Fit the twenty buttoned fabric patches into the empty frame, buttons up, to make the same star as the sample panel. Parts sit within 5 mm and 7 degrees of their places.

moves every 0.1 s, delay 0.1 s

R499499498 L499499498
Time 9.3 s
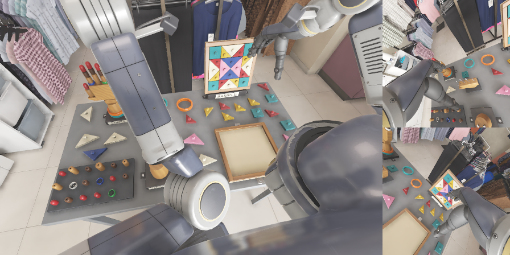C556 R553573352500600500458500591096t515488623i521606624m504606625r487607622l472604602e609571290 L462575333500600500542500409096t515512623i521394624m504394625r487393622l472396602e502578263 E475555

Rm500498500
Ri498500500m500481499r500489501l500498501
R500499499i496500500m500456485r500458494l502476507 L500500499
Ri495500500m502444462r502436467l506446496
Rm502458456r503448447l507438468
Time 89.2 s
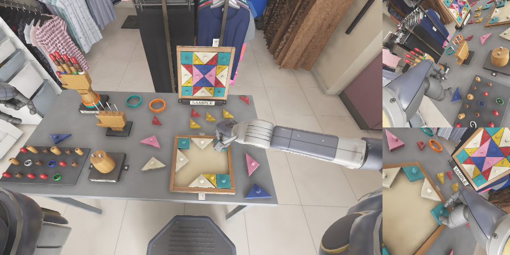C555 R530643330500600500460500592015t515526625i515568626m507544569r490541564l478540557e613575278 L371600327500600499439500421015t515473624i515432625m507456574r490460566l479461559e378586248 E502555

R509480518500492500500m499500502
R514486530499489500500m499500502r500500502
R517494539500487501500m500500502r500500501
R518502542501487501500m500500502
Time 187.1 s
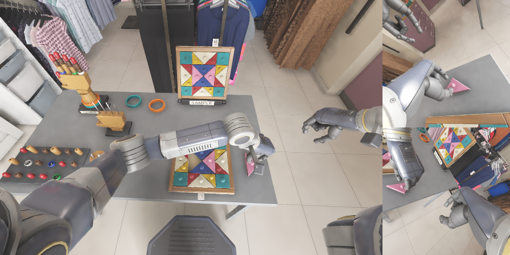C555 R600617319500600500446500584015t515526624i515568625m507544575r490540566l479539560e622580223 L558642309500600499402499480015t515474624i515432626m507457574r490460566l478461559e457607298 E502555

hold
L499505499
L499511499
L499513499e498502498
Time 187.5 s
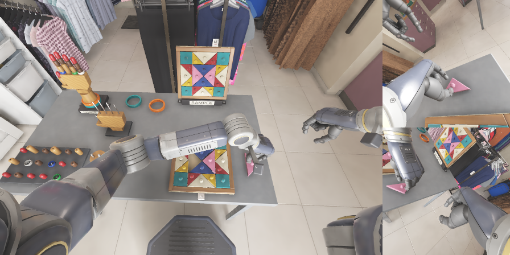C555 R600617319500600500446500584015t515526624i515568625m507544575r490540566l479539560e622580223 L558644309500600500402500480015t515474624i515432626m507457574r490460566l478461559e456608297 E502555

L499511499t500496500i500506500
L499506500
L499502499t500496500i501507500
Lt500496500i501507500
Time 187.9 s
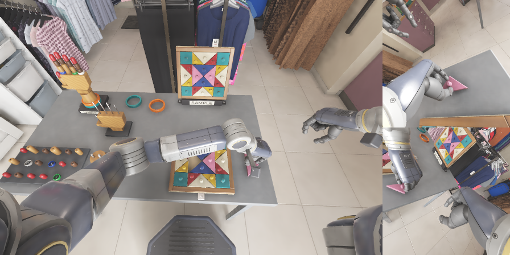C555 R600617319500600500446500584015t515526624i515568625m507544575r490540566l479539560e622581223 L558648309500600499402500480009t515471624i515437626m507457574r490460566l478461559e456608297 E502555

Lt500496500i501507499
Lt500496500i501507499
Lt500501500i501507500
Lt500497499i500505499
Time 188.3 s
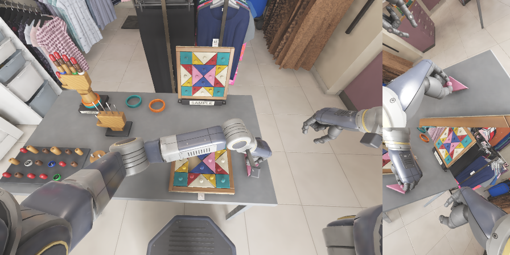C555 R600617319500600500446500584015t515526624i515568625m507544575r490540566l479539560e622581223 L558648309500600499402500480004t515468625i516442626m507457574r490460566l478461559e456608297 E502555

Lt501492497i502509496m500500498r500500498l501500499
L499499499t501487496i502511494m500500497r500500497l501500497
L499492499i502510495m500500497
L498482499t501486497i502512496m500500497r500500497
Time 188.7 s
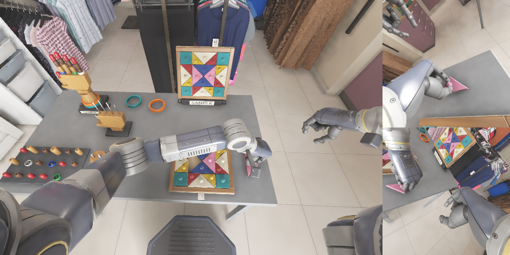C555 R600617319500600500446500584015t515526624i515568625m507544575r490540566l479539560e622581223 L558648309500600499402500480003t515468624i516444625m507457572r490460564l479461557e456608297 E502555

L493475500i502513496m500500497r500500497l500500498
L485473500m500500497l501499498
L470480501i502514495m500500497r500500497l500499498
L456488502e465507496
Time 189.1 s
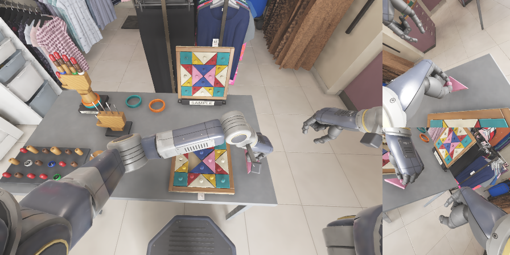C555 R600617319500600500446500584015t515526624i515568625m507544575r490540566l479539560e622581223 L554637309500600500402500480002t515467625i516443626m507457568r490460561l479460555e451607298 E502555

L450495502m500500497r500499497l500500498e459510490
L449499502500500500500e460512484
L449500501m500500497l500499498e461513480
L449500501m500499498r499499499e463511477
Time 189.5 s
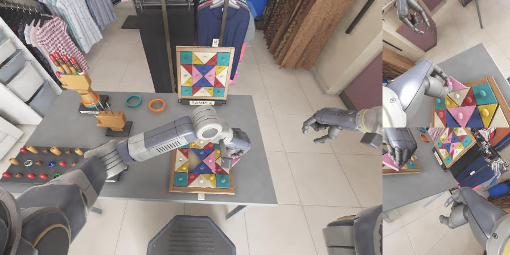C555 R600617319500600500446500584015t515526624i515568625m507544575r490540566l479539560e622581223 L532636310501600500402501480002t515467625i516443626m507457565r491459558l479460552e433612291 E502555

L449500502e465510474
L450501502500500501500e468509472
L455505501m500499499r500499499l500499499e473508471
L463509501e480507473
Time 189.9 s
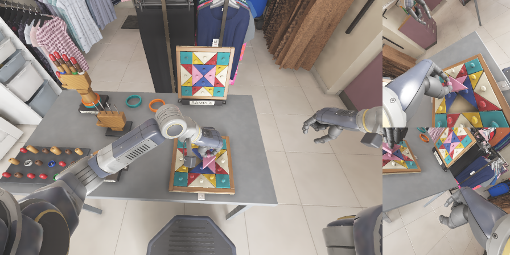C555 R600617319500600500446500584015t515526624i515568625m507544575r490540566l479539560e622580223 L511636312501600500402501480003t515467625i516443626m507456563r490459557l478459552e419617279 E502555

L478513500
L492515500
L498511500
hold
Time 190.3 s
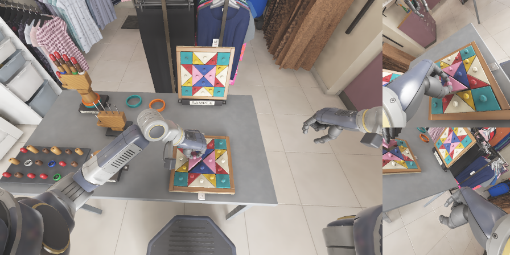C555 R600617319500600500446500584015t515526624i515568625m507544575r490540566l479539560e622581223 L503642312500600500402500480003t515467625i516443626m507455563r490458556l478458551e416619272 E502555

hold
hold
L500500499
L501501499500499500500
L500504499
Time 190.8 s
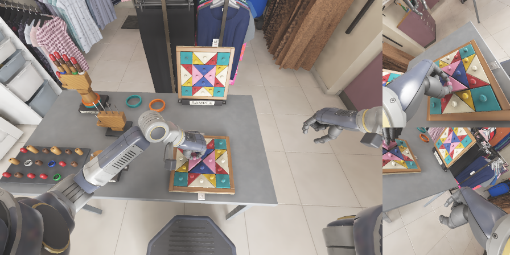C555 R600617319500600500446500584015t515526624i515568625m507544575r490540566l479539560e622581223 L503642312500600500402500479003t515467625i516443626m507455563r490458556l478458551e416619272 E502555

L499507500
L498508500
L498506499
L498503499
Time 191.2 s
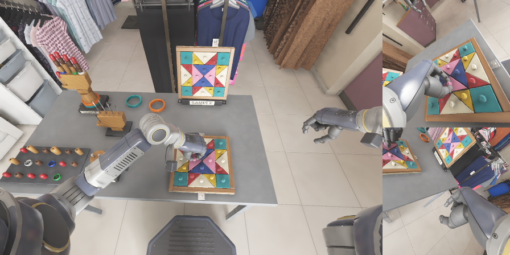C555 R600617319500600500446500584015t515526624i515568625m507544575r490540566l479539560e622581223 L503645312500600500402500479003t515467625i516443626m507455563r490458556l478458551e417621270 E502555

Lt502491497i502511496r500499500
L499500499t500497499i500504499
L499501499t500501500i500499500r500501500
Lt500502500i500497500r500501500
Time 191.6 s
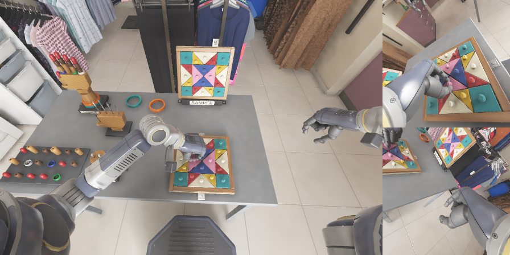C555 R600617319500600500446500584015t515526624i515568625m507544575r490540566l479539560e622581223 L503646312500600500402500479005t515468625i516443626m507455563r490457556l478458551e416621269 E502555

Lt500503500i500496500
Lt500504500i499495500
Lt500505500i499491500m500501505r500500503l500502503
Lt500502500i498490499m500501504r500501503l500501503
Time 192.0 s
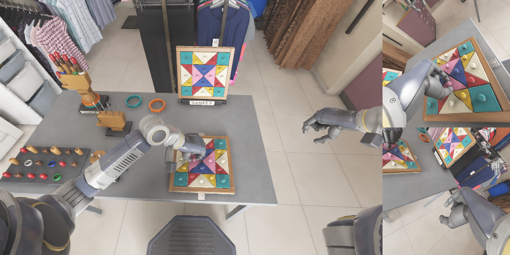C555 R600617319500600500446500584015t515526624i515568625m507544575r490540566l479539560e622581223 L503646312500600500402500479011t515472625i516439626m507455563r490458557l478458551e416621269 E502555

Lm500501508r500501507l501502506
Li499495499m499500504l501501503
Li500501500m499499504
L499494499t500501500i500502501m500500502r500500502l500500502
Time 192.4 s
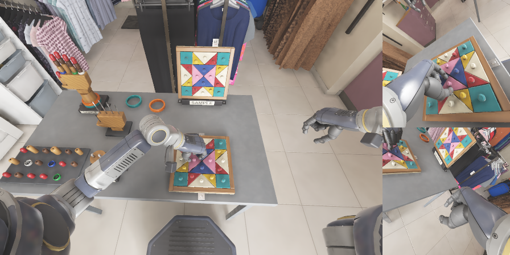C555 R600617319500600500446500584015t515526624i515568625m507544575r490540566l479539560e622581223 L503646312500600500402500479015t515473625i515430625m506456570r490459563l479460556e416621269 E502555

L499486499m500500502r500500502
L494478500500497500500m500500502r500500502
L484473503500492500500m500500502r500500502l500500502
L472472505500488500500m500500502
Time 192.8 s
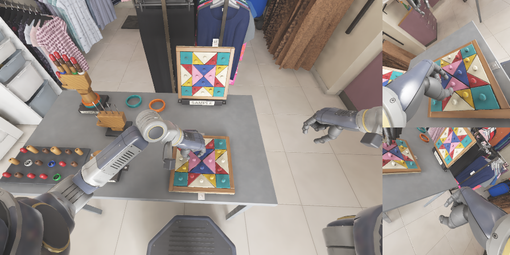C555 R600617319500600500446500584015t515526624i515568625m507544575r490540566l479539560e622581223 L500638313500600500404500473015t515474625i515432626m506456572r490460566l478460558e415619271 E502555

L461476506500486500500e484497487
L455480508500486500500m500500501l501501501e482497483
L454483508500486500500e485498482
L454484508500485500500e487498482
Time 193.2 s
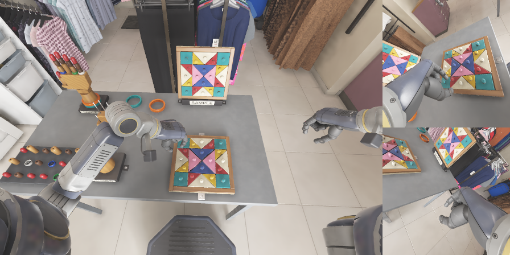C555 R600617319500600500446500584015t515526624i515568625m507544575r490540566l479539560e622581223 L481628317500600500412500453015t515474625i515432626m506456574r490460566l479461560e408618264 E502555

L454484508500485500500
L454484509500485500500
L454484509499485500500
L454485508499486501500
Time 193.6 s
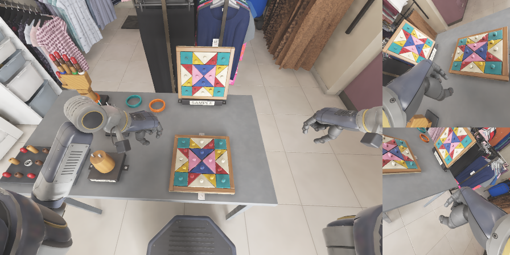C555 R600617319500600500446500584015t515526624i515568625m507544575r490540566l479539560e622581223 L461621321501600500425501434015t515474625i515432626m506456574r490460566l479461560e403617257 E502555

L454485508500486501500
L460489507500487500500e489493492
L472496505500491500500e493495492
L484500503500495501500
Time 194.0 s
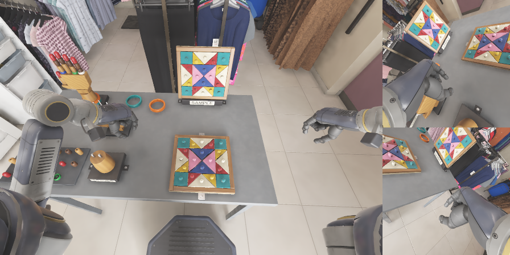C555 R600617319500600500446500584015t515526624i515568625m507544575r490540566l479539560e623581223 L445617324501600500438500421015t515474625i515432626m506456574r490460566l479461560e399615253 E502555

hold
L499500499
hold
hold
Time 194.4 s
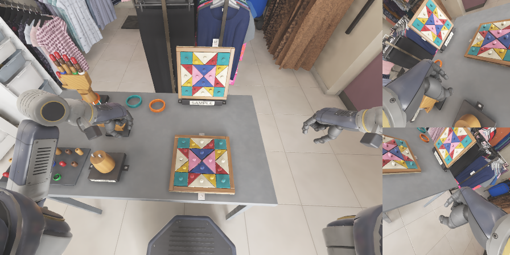C555 R600617319500600500446500584015t515526624i515568625m507544575r490540566l479539560e622581223 L443617324500600500440500420015t515474625i515432626m506456574r490460566l479461560e399615253 E502555

hold
hold
hold
L500500499
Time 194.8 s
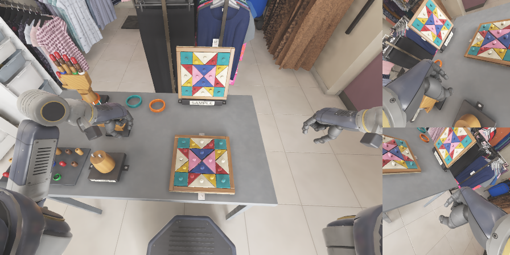C555 R600617319500600500446500584015t515526624i515568625m507544575r490540566l479539560e622581223 L443617324500600500439500420015t515474625i515432626m506456574r490460566l479461560e399615253 E502555

hold
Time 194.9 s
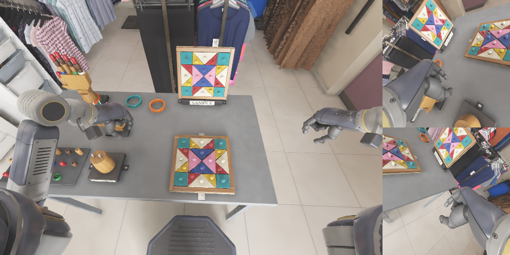C555 R600617319500600500446500584015t515526624i515568625m507544575r490540566l479539560e622581223 L443617324500600500439499420015t515474625i515432626m506456574r490460566l479461560e399615253 E502555

hold
hold
hold
hold
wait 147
done
